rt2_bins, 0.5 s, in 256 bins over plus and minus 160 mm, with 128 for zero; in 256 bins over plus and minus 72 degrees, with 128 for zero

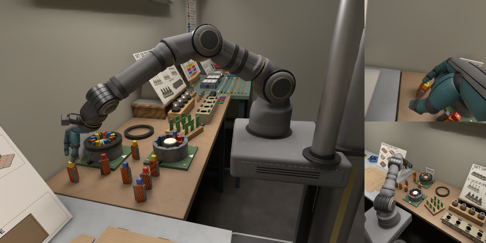R 629 292 950, 21 33 -92, 84 -54 0, 26, tips 12 13 104, 12 65 106, 6 37 62. Base. Camera 157 756 1274, 25 -89 -38, -97 -25 -5

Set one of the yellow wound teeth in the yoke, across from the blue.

0 127 128 129 128 128 128 173 128 128 128 128 128 128 128 128 128 149 122 122
